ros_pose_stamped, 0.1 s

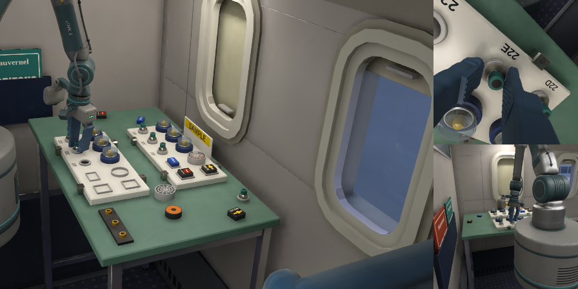R 360 86 47, -6 14 -99, -39 91 15, 28. Base. Camera -18 -1403 755, 47 78 -41, 88 -47 9
pose: {position: {x: 0.3601, y: 0.0856, z: 0.0466}, orientation: {x: 0.201, y: -0.976, z: -0.076, w: 0.014}}
gripper: {position: 0.0281}
base: {forward: 0.0000, left: 0.0000, turn_left: 0.000}

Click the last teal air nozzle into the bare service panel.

pose: {position: {x: 0.3613, y: 0.0849, z: 0.0614}, orientation: {x: 0.197, y: -0.977, z: -0.076, w: 0.014}}
